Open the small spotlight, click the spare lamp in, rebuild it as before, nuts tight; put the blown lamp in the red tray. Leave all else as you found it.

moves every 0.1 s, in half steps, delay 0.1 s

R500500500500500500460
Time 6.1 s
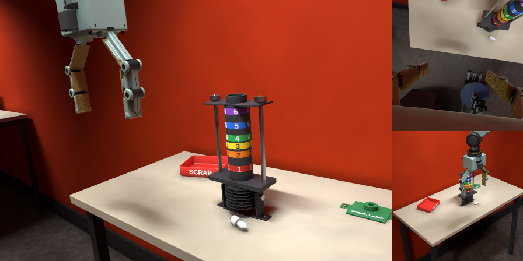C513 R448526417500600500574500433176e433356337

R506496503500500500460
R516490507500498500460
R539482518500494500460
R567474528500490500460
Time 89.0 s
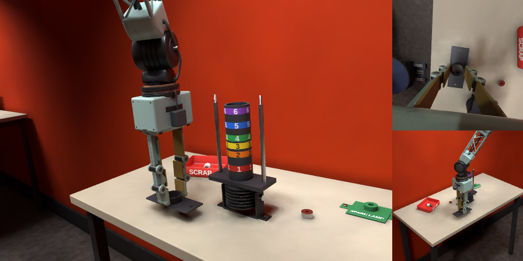C513 R475574439500600501568499573047e454396369

R500368500
R500366500
R503364500
R513364498
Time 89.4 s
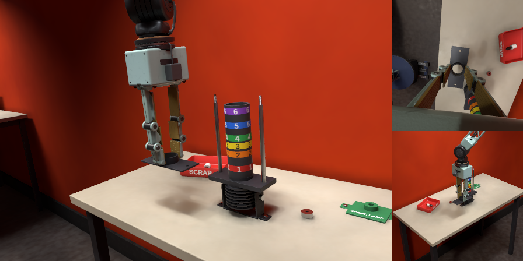C513 R475547439500600501568499573047e450380358

R525366494
R548376491
R568390487
R579416484
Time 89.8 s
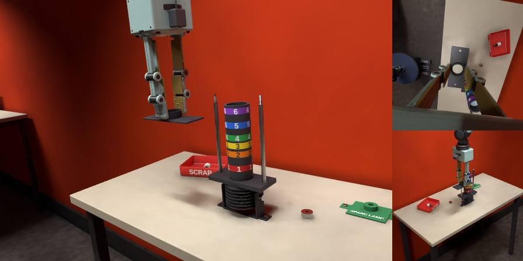C513 R484521437500600501568500574047e452368346

R576440484
R562464488
R549476489
R555482492
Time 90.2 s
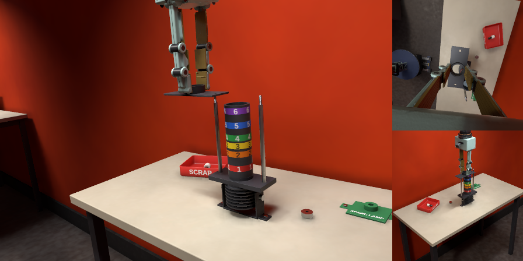C513 R497512434499600500568501573047e458366341

R571484490
R582492490
R582500493
R562508496
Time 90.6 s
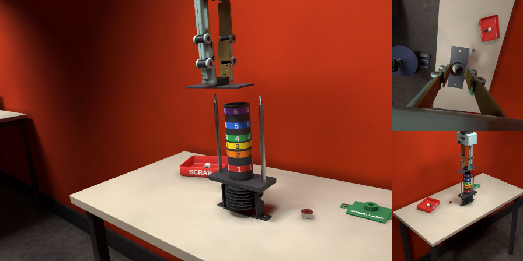C513 R512510432499600500568501574047e466369340

R540510499
R516514501
R504518501
R499516501
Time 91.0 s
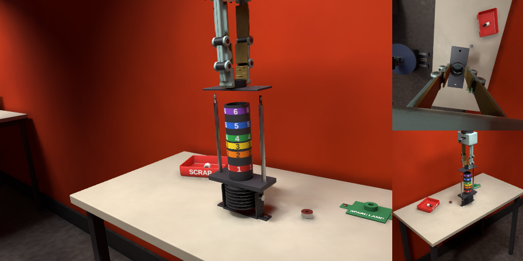C513 R517513432500600500568501573047e469371341

hold
hold
hold
R500508500
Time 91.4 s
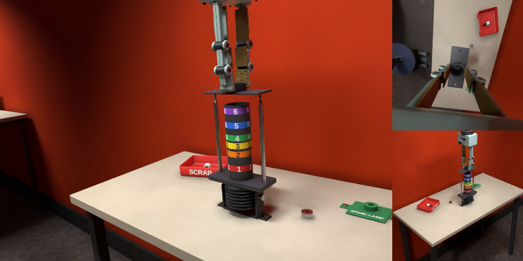C513 R517514432500600500568500573047e469371342

R500516500
R500522500
R500522500
R500520500
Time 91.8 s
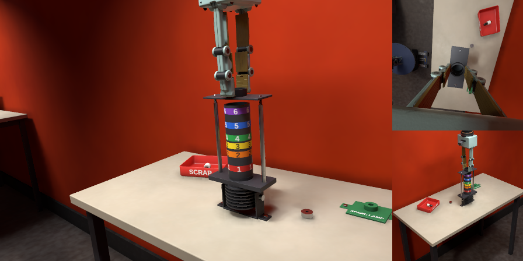C513 R517517432500600500568500573047e470373343

R500518500
hold
R500502500
hold
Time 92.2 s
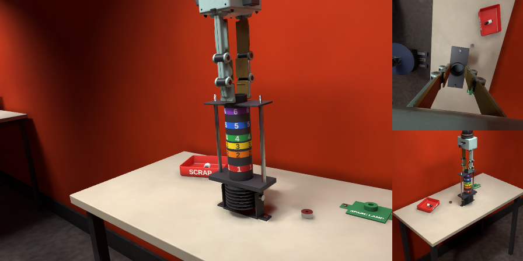C513 R517520432500600500568500573047e470374344

hold
R500502500500500500515
hold
hold
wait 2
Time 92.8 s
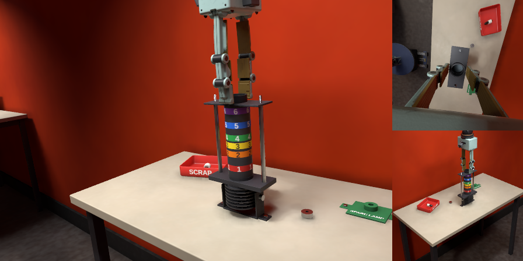C513 R517520432500600500568500573062e470374344

hold
R500490500
R500476500
R506460497
R515452493
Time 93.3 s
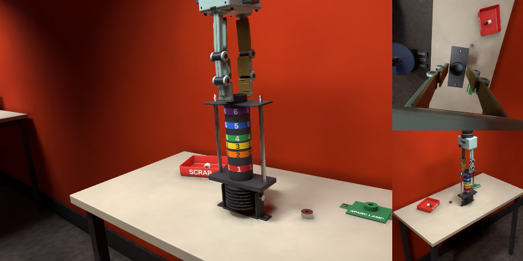C513 R517517432500600500568500573062e469372342

R541458484500500500474
R574476472
R604502461
R618526455
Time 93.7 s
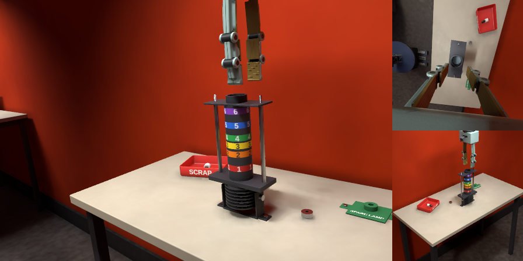C513 R528510428500600500568500574057e476371338

R611556460
R591584466
R562610476
R535628487
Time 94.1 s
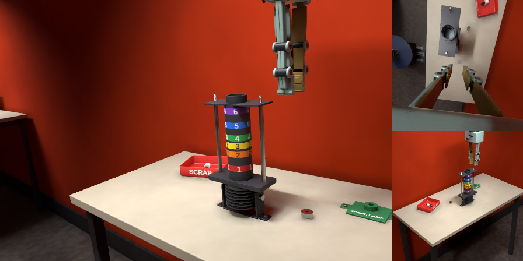C513 R549522420498600500568501573036e490381339

R514638494
R504644499
R500642500
R499640501
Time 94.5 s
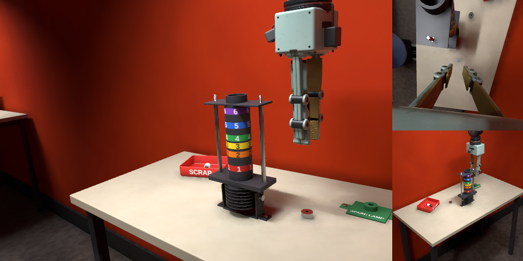C513 R552550419499600499568501573036e497396347

R496630501
R496614501
R496584501
R497556500
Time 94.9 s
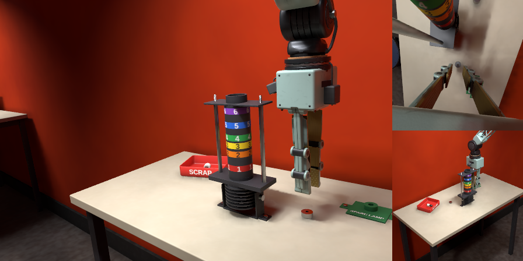C513 R552575419499600499568501573036e502410353

R497530500
hold
hold
R500500500
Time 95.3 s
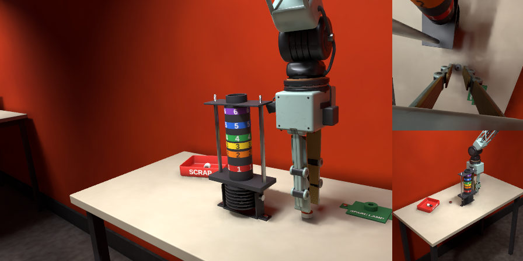C513 R552581419500600500568500573036e502412354

hold
R501508501
R500518503
R499528501
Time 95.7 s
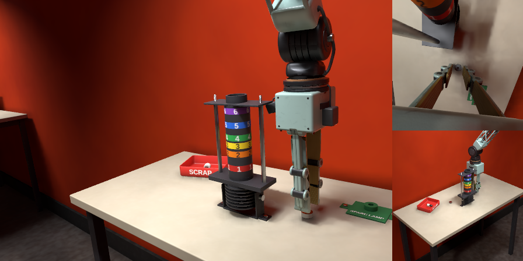C513 R552582419500600500568500573036e503413355

R499530501
R500520500
R500508500
R499500499
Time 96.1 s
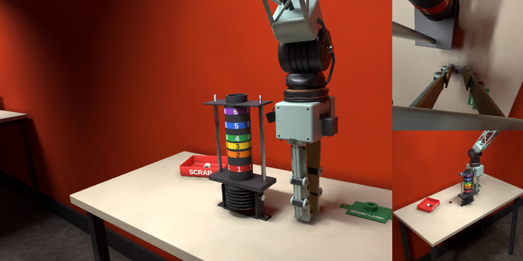C513 R552587419500600500568500573036e503416356

R500500500500500500464
hold
R500500500
hold
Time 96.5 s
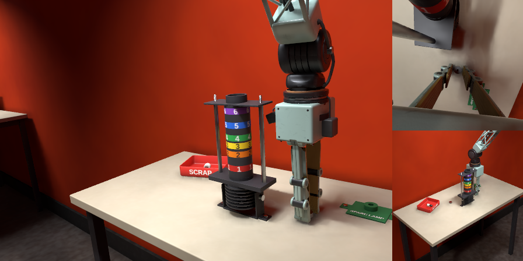C513 R552587419500600500568500573027e503416356

hold
hold
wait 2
R500486500
R500466500
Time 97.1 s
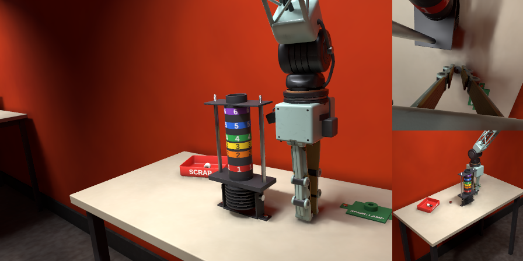C513 R552587419500600500568500573025e503415356

R500434500
R500408500
R500384500
R500372500
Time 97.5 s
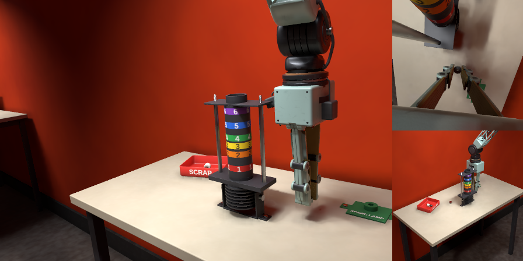C513 R552572419501600501568499573025e499403351

R501368501
R499366501
R494366503
R486366503
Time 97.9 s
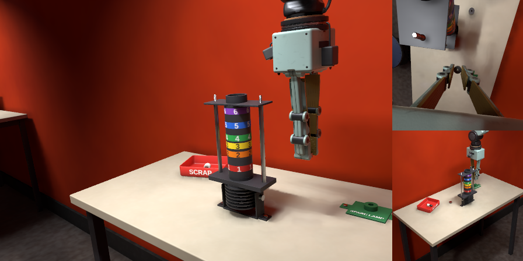C513 R552545419501600501568499573025e493388343

R469374503
R453384505
R444406507
R441430507
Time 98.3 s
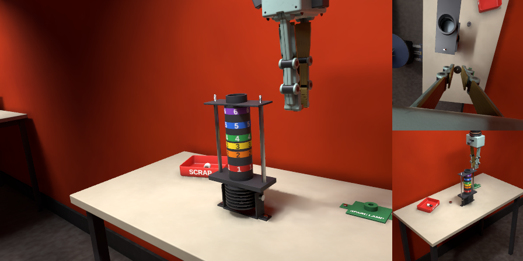C513 R545520420501600501568499573025e483374336

R438460507
R438480507
R448496505
R465502505
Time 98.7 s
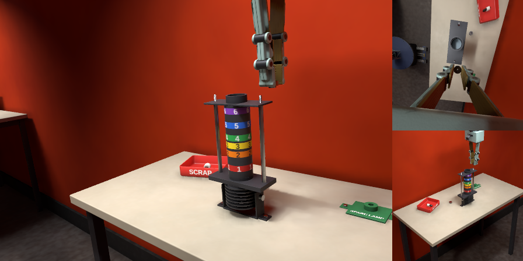C513 R532512421501600500568499574025e475369335

R484510502
R494518500
R500516500
hold
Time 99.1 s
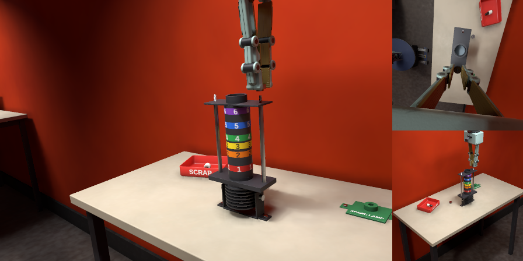C513 R529514422500600499568500573025e475369336

hold
hold
R500508500
R500518500
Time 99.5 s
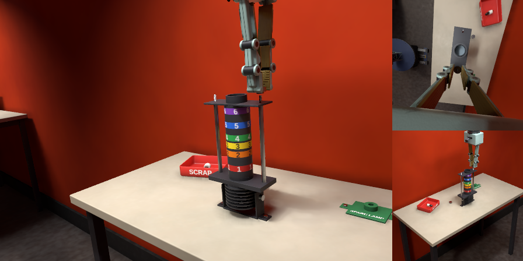C513 R529515422500600500568500573025e475370336

R500522500
R500518500
R500510500
R500506500
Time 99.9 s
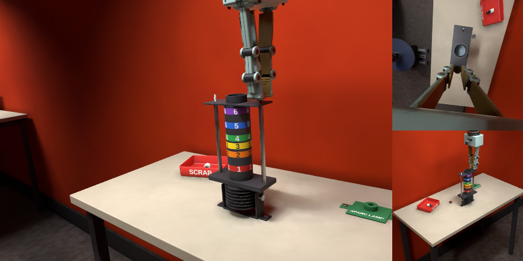C513 R529519422500600500568500573025e476371338

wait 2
R500502500500500500510
hold
R504502490
R514502471
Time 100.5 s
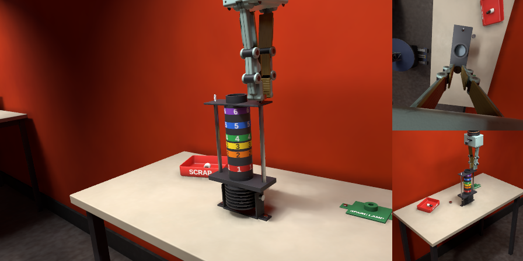C513 R529519422500600500568500573033e476371337

R524500473
R525500494501500501492
R503500528500500500500
R464500552
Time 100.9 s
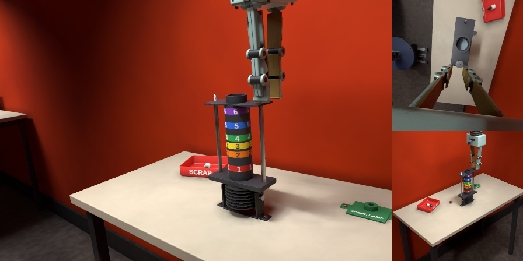C513 R533519419499600500568500573030e478371336

R446500553
R458500523
R494498480
R536498448
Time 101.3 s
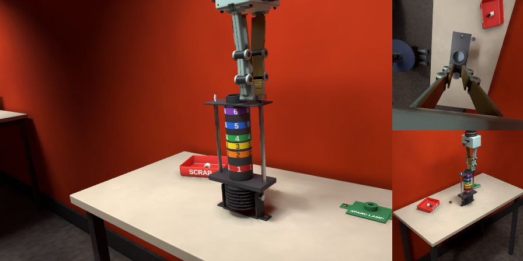C513 R525519425500600499568501574028e474371339

R553498448
R542498474
R505500518
R464502552
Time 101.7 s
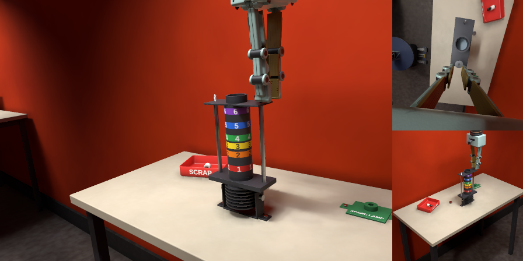C513 R533519419500600501568500574027e478371336

R446502551
R457502525
R495500482
R536498448
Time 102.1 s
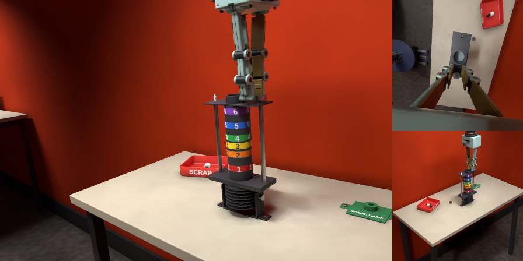C513 R524519425500600499568500574028e474371339

R554498447
R542500474
R505500518
R464502552
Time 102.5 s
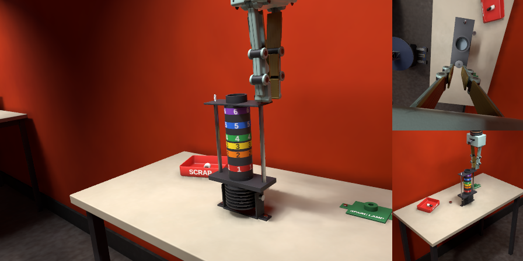C513 R533519419500600501568499574027e478371336

R446500551
R457500525
R494500483
R536500448
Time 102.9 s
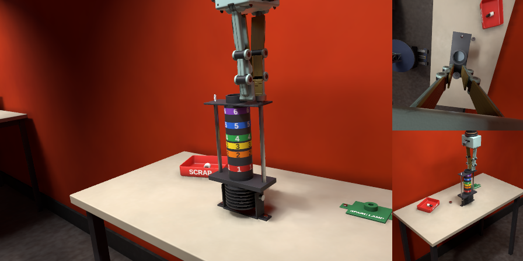C513 R524519425500600499568500574027e474371339

R554500447
R543500472
R505500518
R464500552
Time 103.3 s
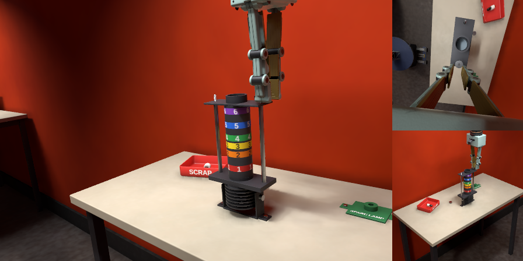C513 R533519419500600501568499574027e478371336

R446502551
R458500523
R494500483
R536500448
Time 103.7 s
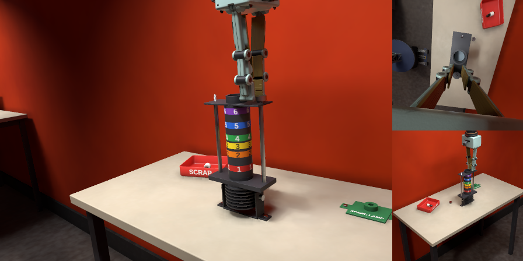C513 R525519425500600499568500574027e474371339

R553500448
R542500474
R505500518
R464502552
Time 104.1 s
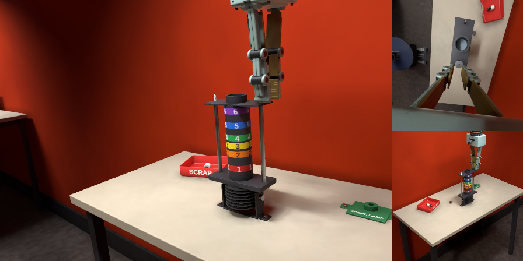C513 R533519419500600501568499574027e478371336

R446502551
R458502523
R495500482
R536500448
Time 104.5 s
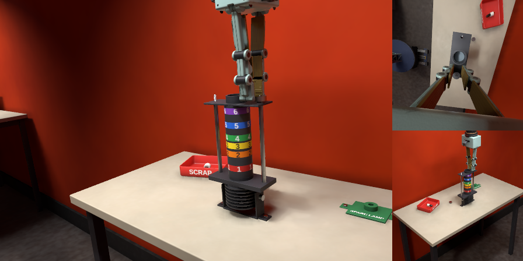C513 R524519425500600499568500574027e474371339

R553500448
R542500474
R505500518
R466500550
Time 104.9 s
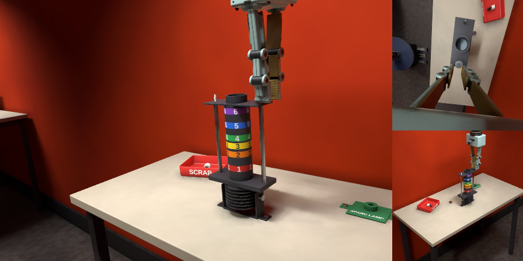C513 R533519419500600501568500574027e478371336

R447500549
R458500523
R494500483
R534500450
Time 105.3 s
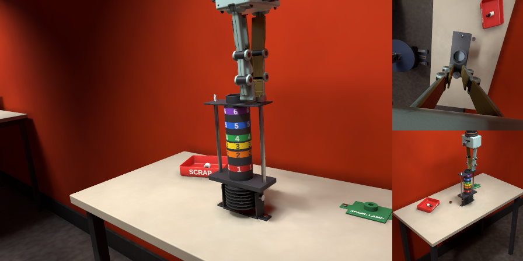C513 R525519425500600499568500574027e474371339

R554500447
R548500468
R510502513
R466502550
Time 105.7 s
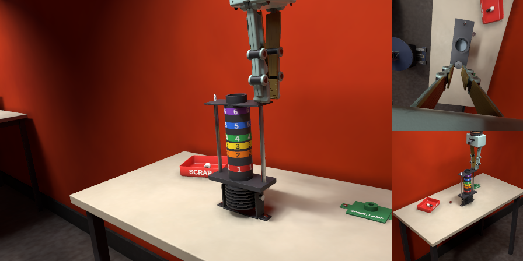C513 R533519419499600501568499574027e478371336

R446500551
R454502528
R486500495
R519498477
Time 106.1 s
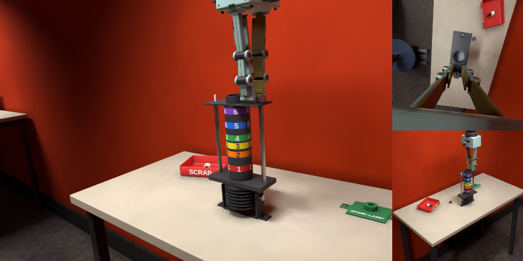C513 R525520425500600499567501574028e474371339

R531500477501502501508
hold
hold
hold
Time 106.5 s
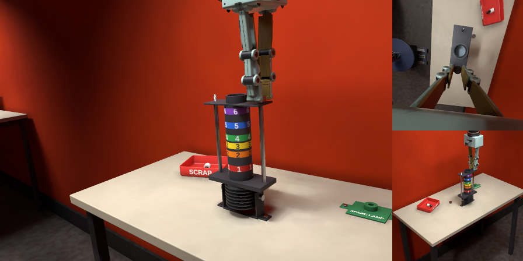C513 R529519422500600500568500573032e476371337

R500500500
hold
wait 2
R500486500
R501472501
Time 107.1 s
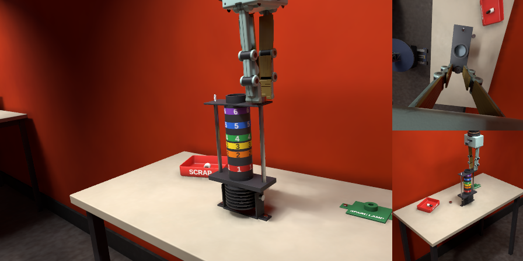C513 R529519422500600500568500573036e476371337

R500466506
R499472516500502500500
R494472541500504500500
R486468570499508501500
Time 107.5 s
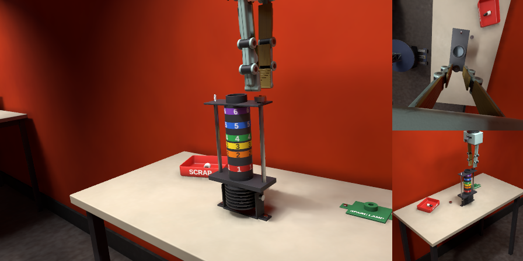C513 R528512425500600500569500572036e474370337

R475478604500514500500
R464500621500518500500
R454528625500520500500
R451552617501520499500
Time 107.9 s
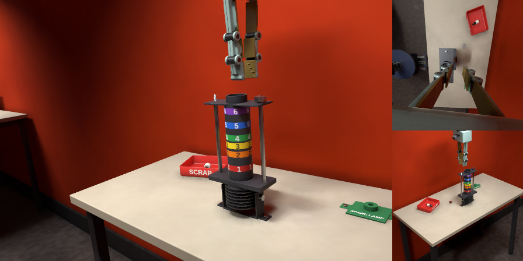C513 R522511448500600499577501564036e472383351

R455578598503522500500
R462598580504522499500
R480620550504522499500
R488634524504522499500
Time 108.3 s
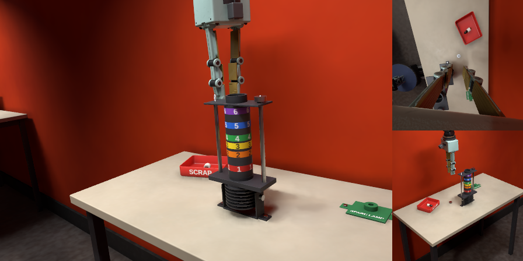C513 R514529465500600498586501551036e470401366

R499640507506522500500
R501642501506522500500
R501642499504520499500
R500638497503518500500
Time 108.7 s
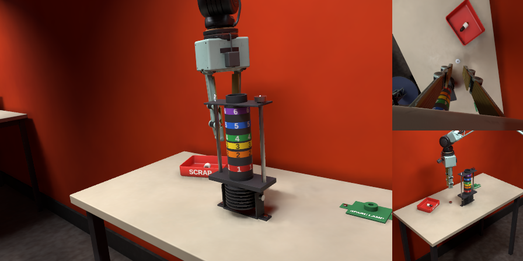C513 R514558466500600499593501538036e473414373

R500622497503514500500
R501600499504510499500
R501568499504506499500
R501542499
